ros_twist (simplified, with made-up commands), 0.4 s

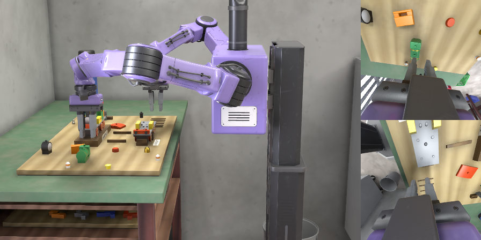R 358 -210 106, 0 0 -100, 100 4 0, 23. L 515 184 109, -1 7 -100, -100 -3 0, 23. Base. Camera 53 1684 526, 11 -96 -24, -99 -11 -2

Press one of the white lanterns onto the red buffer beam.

right_twist: {linear: {x: 0.000, y: 0.000, z: 0.000}, angular: {x: 0.00, y: 0.00, z: 0.00}}
right_gripper: {position: 0.023}
left_twist: {linear: {x: 0.088, y: 0.124, z: -0.061}, angular: {x: -0.14, y: 0.00, z: 0.00}}
left_gripper: {position: 0.023}
cmd_vel: {linear: {x: 0.000, y: 0.000}, angular: {z: 0.000}}
